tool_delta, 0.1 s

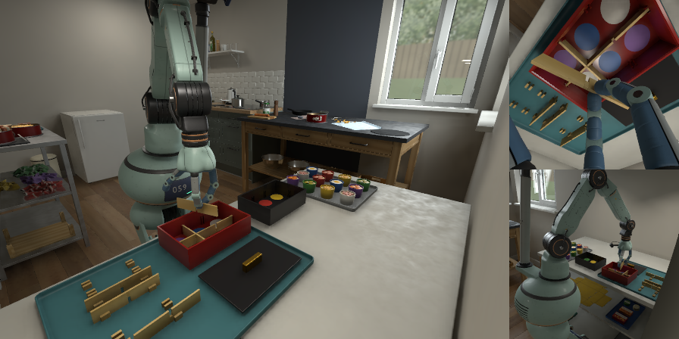R -138 283 563, 0 100 0, 90 0 -44, 70, tips 0 -111 126, 8 5 145, -8 5 145. Base. Camera 1194, 0 33 94, 100 0 0

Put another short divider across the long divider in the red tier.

R533515509500500521485t500500500i491500496m509500496 B500500500
